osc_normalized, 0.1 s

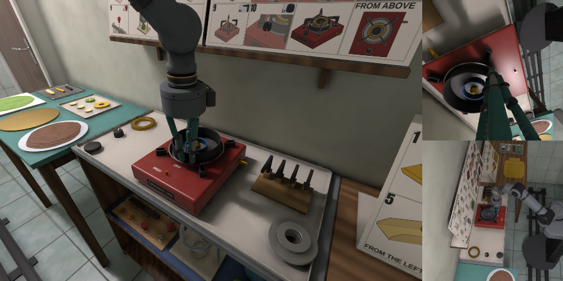R 563 -85 101, 0 1 -100, -94 -34 -1, 19. Base. Camera 250 -372 434, 69 46 -56, 56 -83 0

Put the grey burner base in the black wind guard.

[0.000, 0.000, 0.028, 0.000, 0.000, 0.000, 0.70, 0.000, 0.000, 0.000]
